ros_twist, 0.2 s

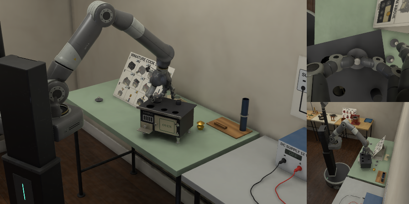R 601 -204 174, 11 22 -97, 97 -26 5, 10, tips 0 -19 157, 30 94 176, 0 15 160, -30 94 176. Base. Camera -1129 -1229 1057, 78 47 -41, 52 -86 0

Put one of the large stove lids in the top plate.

twist: {linear: {x: 0.000, y: 0.000, z: -0.029}, angular: {x: 0.00, y: 0.00, z: 0.00}}
gripper: {position: 0.000}
thumb: {thumb_x: 0.000, thumb_y: 0.000, thumb_z: 0.000}
index: {index_x: 0.000, index_y: 0.000, index_z: 0.000}
middle: {middle_x: 0.000, middle_y: 0.000, middle_z: 0.000}
ring: {ring_x: 0.000, ring_y: 0.000, ring_z: 0.000}
cmd_vel: {linear: {x: 0.000, y: 0.000}, angular: {z: 0.00}}
